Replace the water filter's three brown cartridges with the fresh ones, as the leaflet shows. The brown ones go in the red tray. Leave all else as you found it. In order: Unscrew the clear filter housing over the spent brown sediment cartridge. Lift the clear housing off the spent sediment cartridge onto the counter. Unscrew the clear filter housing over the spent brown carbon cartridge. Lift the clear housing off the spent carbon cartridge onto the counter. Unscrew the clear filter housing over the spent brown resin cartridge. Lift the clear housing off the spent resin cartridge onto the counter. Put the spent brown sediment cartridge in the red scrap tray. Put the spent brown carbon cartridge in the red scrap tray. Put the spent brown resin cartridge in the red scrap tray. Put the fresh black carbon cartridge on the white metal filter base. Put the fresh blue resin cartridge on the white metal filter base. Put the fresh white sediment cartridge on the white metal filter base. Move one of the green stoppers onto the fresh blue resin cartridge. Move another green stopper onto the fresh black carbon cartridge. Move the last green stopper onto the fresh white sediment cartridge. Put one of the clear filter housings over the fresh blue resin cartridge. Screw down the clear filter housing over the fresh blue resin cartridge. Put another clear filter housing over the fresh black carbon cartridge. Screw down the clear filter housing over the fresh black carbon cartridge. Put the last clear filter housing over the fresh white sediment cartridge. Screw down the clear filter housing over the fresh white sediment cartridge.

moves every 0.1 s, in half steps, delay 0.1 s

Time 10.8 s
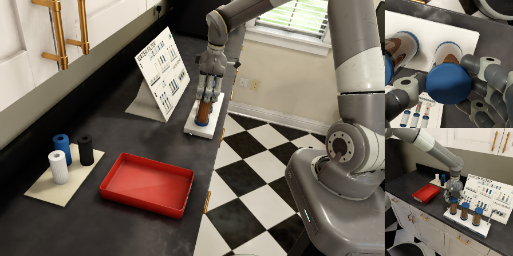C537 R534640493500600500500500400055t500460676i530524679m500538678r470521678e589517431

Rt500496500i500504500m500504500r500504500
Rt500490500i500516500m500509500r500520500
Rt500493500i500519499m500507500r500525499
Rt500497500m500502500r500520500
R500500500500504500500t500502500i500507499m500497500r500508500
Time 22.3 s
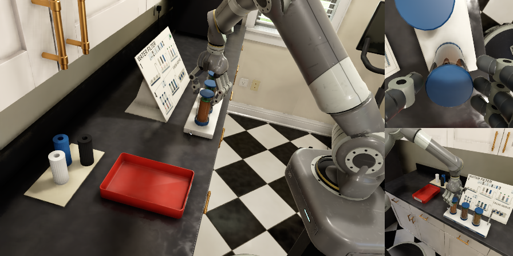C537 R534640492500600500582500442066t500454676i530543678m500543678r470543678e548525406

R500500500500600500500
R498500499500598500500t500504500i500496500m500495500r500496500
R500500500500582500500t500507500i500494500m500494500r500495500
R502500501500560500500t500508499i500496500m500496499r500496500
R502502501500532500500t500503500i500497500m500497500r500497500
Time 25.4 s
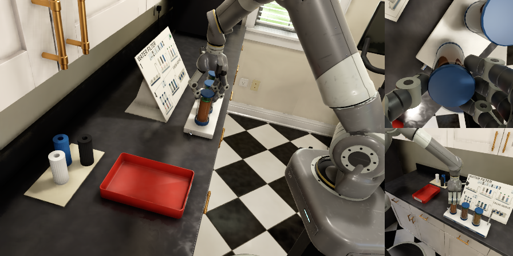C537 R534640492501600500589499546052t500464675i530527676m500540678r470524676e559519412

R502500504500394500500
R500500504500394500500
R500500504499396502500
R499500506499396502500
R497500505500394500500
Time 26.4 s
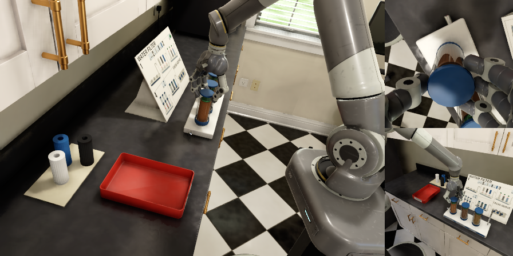C537 R535639492500600500419500558052t500464675i530527676m500540678r470524676e575515421

R493498500500394500500
R493496500500396500500
R494496499498396499500
R493496496498394499500e529502519
R493494496500394500500
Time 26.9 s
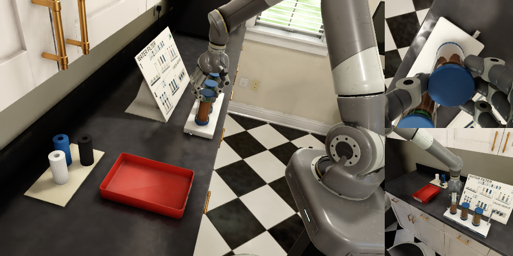C537 R535639493500600500408500461052t500464675i530527676m500540678r470524676e582515426

R494494494500394500500
R496494495500394500500
R497494494500406500500
R497494494500426500500
R499496497500452500500
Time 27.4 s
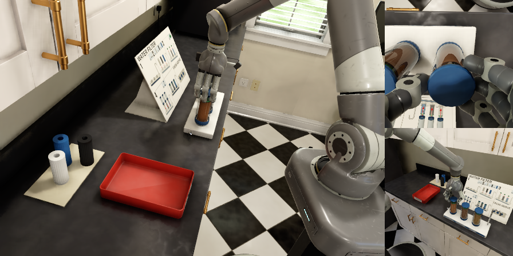C537 R534639493500600500482500402052t500465675i530527677m500540679r470525676e589516430

R500500500500480500500
hold
hold
hold
hold
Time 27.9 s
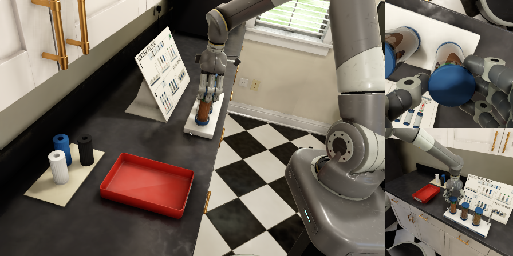C537 R534638492500600500504500400052t500465675i530527677m500540679r470525676e590516431

hold
R502498501
hold
hold
hold
R500484500t500528491m500474494
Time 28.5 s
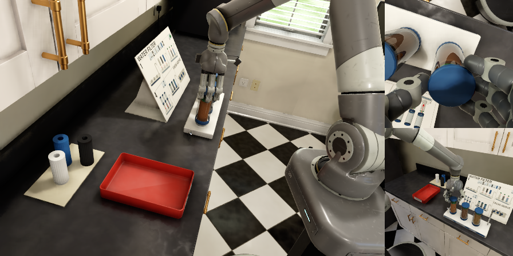C537 R534638493500600500504500400052t500465675i530527677m500540679r470525676e590516431

R500464500500502500500
R500440500500512500500
R500418500500528500500
R498404499500550500500
R499400497500568500500
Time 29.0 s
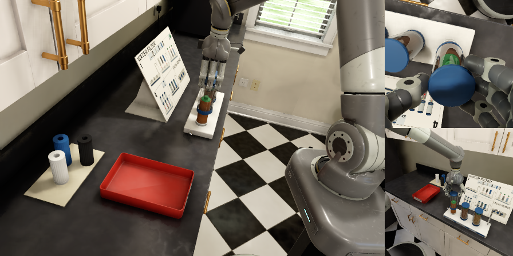C537 R534623493500600500488500401052t500465675i530527677m500540679r470525676e591512425

R499406497500574500500
R499418495498574499500
R499446474498570499500
R499474453500568500500
R499500437500574500500
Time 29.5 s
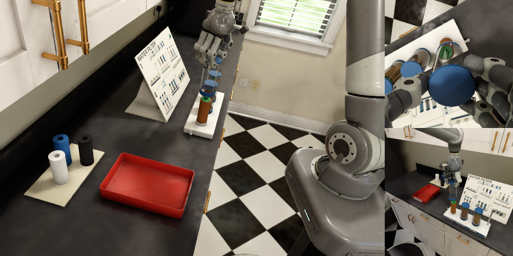C537 R534603489500600500427500432052t500465675i530527677m500540679r470525676e591506414

R499516430498580499500
R497528434498580499500
R497532436498580499500
R497532436500580500500
R497532436500580500500
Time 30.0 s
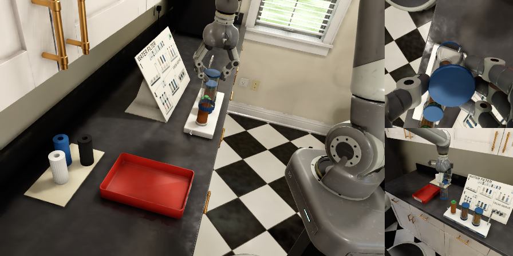C537 R533610468500600500401500510052t500465675i530527677m500540679r470525676e592500400

R498532439500580500500
R498532439500578500500
R499532437500578500500
R497536436499576502500
R497540436499576502500
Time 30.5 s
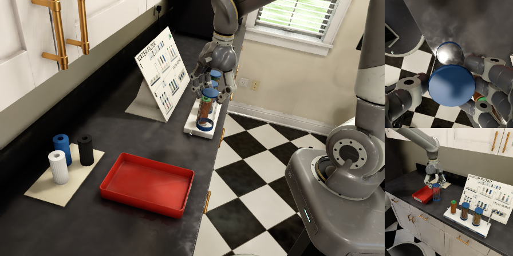C537 R533618453500600501430500571052t500465675i530527677m500540679r470525676e593499393

R498544435500576500500
R498552435500574500500
R498560439500572500500e491502504
R498572455500564500500
R499576474499552502500
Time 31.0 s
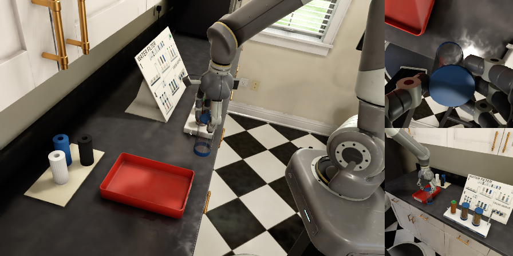C537 R532634435501600501494499600052t500465675i530527677m500540679r470525676e591498390

R499564486499530502500
R500546496
R503534499
R502524501
R500510500
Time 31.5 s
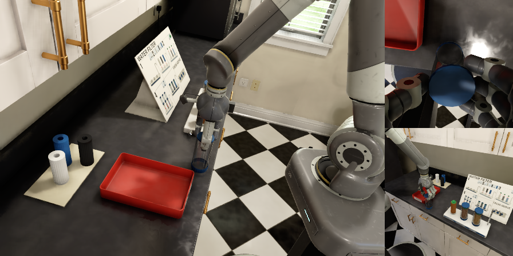C537 R532649433500600500512500599052t500465675i530527677m500540679r470525676e583502397

R500502500500500500500
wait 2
R500500500t500520495i500493498m500482496r500495499
Rt500506499i500498500m500494500r500499500
Rt500499500i500501500m500501500r500501500
Rt500498500i500502500m500502500r500502500
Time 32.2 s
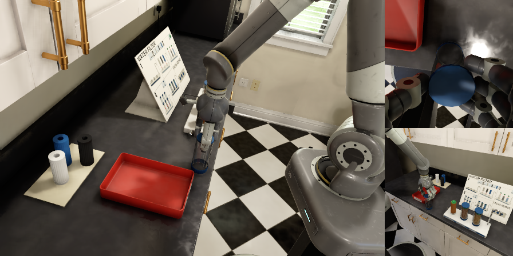C537 R532649433500600500512500599055t500463676i530528677m500541679r470525677e582502397

Rt500497500i500503500m500503500r500504500
Rt500496500i500506500m500504500r500506500
Rt500489500i500517501m500509500r500519501
Rt500488500i500515501m500506499r500516501
R500498500t500493500i500510501m500501499
Rt500498500m500496499
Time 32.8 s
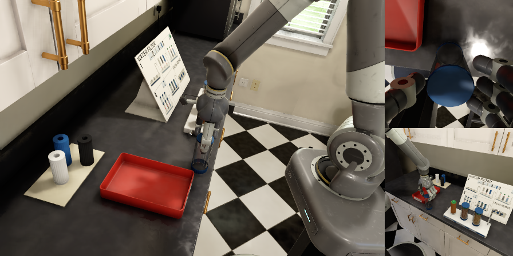C537 R532649433500600500512500599071t500454676i530541678m500549679r470540678e582502398

R500490500i500501500
R500476500t500501500
R499460502500504500500
R500448507500510500500
R503450527500528500500
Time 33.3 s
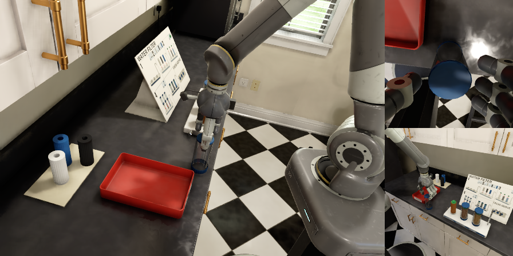C537 R532644433500600500514500599070t500452676i530545678m500545678r470544678e585501395

R507462557500548500500
R505476579500566500500
R508488587498582499500
R507492585500588500500
R507494580500588500500
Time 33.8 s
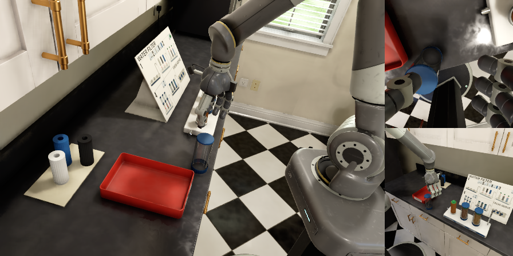C537 R534634449500600500561500579070t500452676i530545678m500545678r470544678e586501396

R507494576501588498500
R507494573503590499500e480516527
R506494570502590501500
R509492569502590501500
R506492570503588499500
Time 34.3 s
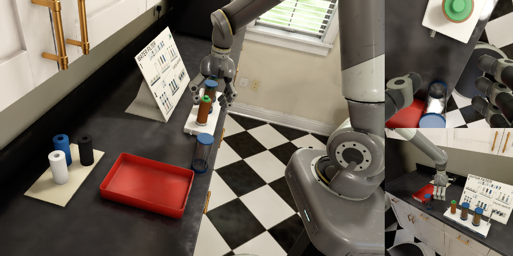C537 R536632471500600499600500503070t500452676i530545678m500545678r470544678e580505404

R506494570501588498500
R507494573500588500500
R507494576502588501500
R508494578502590501500e471532534
R508492583502590501500e472538541
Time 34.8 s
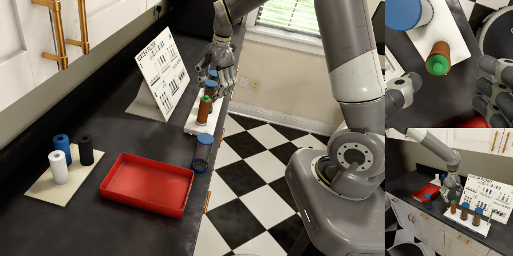C537 R538631491500600499567499425070t500452676i530545678m500545678r470544678e570512412

R509492586501582498500e466544543
R507494585500572500500e452554539
R506496570502554501500e449554528
R503496548503532499500e462544518
R503496527503516499500e479526509
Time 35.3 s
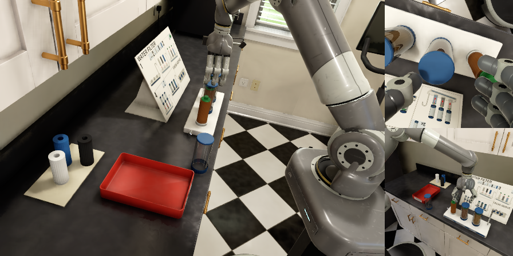C537 R539629514500600499499499400070t500452676i530545678m500545678r470544678e559526423

R501498510502506501500
hold
hold
hold
R501502498t500501500
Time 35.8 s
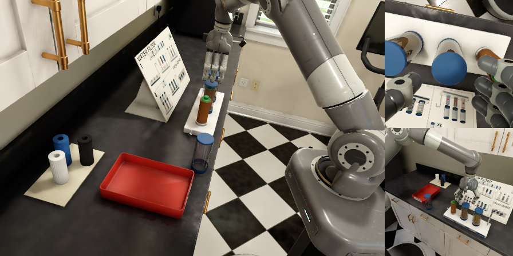C537 R540628517500600500491500400070t500452676i530545678m500545678r470544678e556529424

R500512500500506500500e486510497
R498526499500512500500e471524495
R497544498500516500500e459536495
R498552499500518500500e456542496
R502542501502512501500e464536498
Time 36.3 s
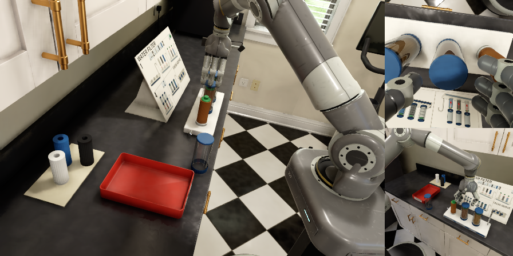C537 R539634517500600500483500401069t500453676i530545678m500545678r470544678e550534424

R502528501e478524499
R500514500
R500504500500500500500
hold
Rt500504500i500496500m500496500r500496500
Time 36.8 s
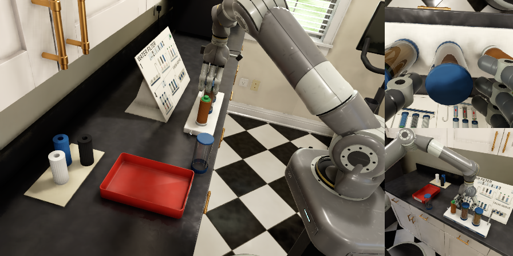C537 R539641517500600500478500402069t500453676i530545678m500545678r470544678e545540424

Rt500505500i500495500m500495500r500495500
Rt500505500i500495500m500495500
Rt500505500i500495500m500495500r500496500
Rt500505500i500495500m500495500r500496500
Rt500505500i500495500m500495500r500496500
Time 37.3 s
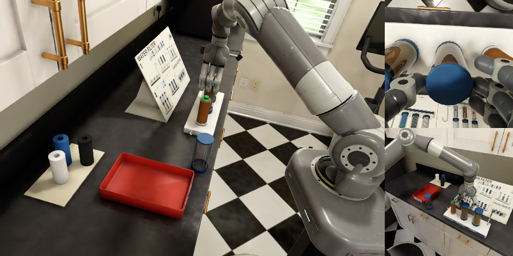C537 R539641517500600500478500402059t500458676i530539678m500540678r470539678e545540424

Rt500501500i500495500m500501500r500496500
Ri500495500m500501500r500496501
Ri500495500r500496501
Ri500495500r500495500
Ri500495500r500494500
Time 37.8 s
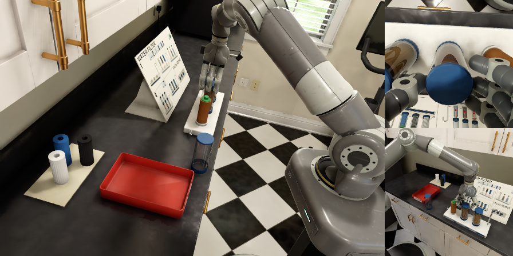C537 R540641517500600500478500402058t500459676i530533678m500540678r470534678e545540424

Ri500495500r500494500
Ri500495500r500495500
Ri500495500r500494500
Ri500499500r500494500
Rr500494500
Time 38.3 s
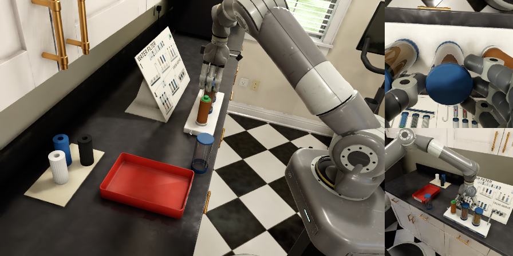C537 R540641517500600500478500402058t500459676i530527678m500540678r470525678e545540424

Ri500501500r500494500
Rr500494500
Rt500507499i500496499m500497500r500497499
Rt500518496i500490497m500491498r500493497
Rt500528491i500485495m500485497r500488494
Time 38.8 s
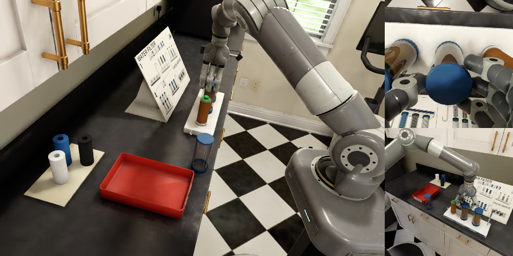C537 R539641517500600500478500402057t500460676i530527678m500539678r470521679e545540424

Rt500530490i500484495m500485497r500486494
Ri500483495m500484497r500485495
Rt500529491r500486495
Ri500484495
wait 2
R501498498500474500500e493504496
R501498498500444500500
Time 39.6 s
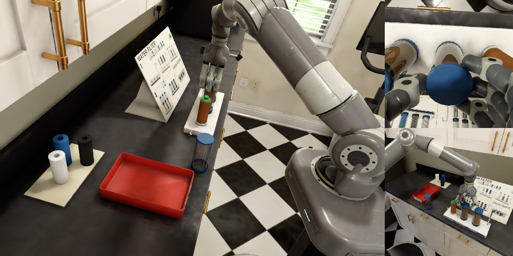C537 R539641517500600500486500401053t500462675i530525678m500538678r470519678e545541424

R501498498501420498500
R501498498502404501500
R501498498502398501500
R500498500500398500500
R502498501500398500500
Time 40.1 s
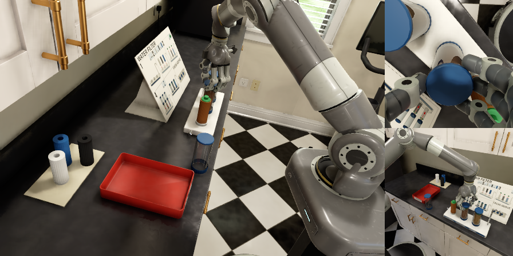C537 R539641517500600500561500421053t500462675i530525678m500538678r470519678e550536425

R502498501502398501500
R501498503502398501500
R501498503500398500500
R501498503500398500500
R498498503499398502500
